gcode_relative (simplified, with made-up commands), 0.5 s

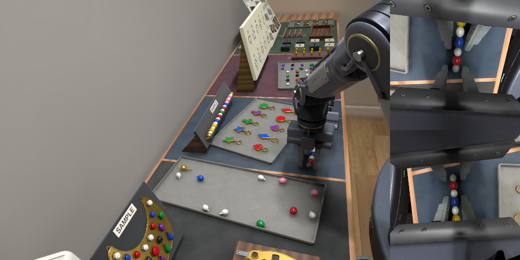R 350 -47 857, -3 57 -82, 100 4 0, 23. L 348 11 860, 0 0 -100, -100 -6 0, 28. Base. Camera 205 719 1440, 49 -69 -53, -85 -50 -14

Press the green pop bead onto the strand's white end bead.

T1 G91 G1 X-1.4 Y22.3 Z-0.3
T2 G91 G1 X5.7 Y44.7 Z27.9
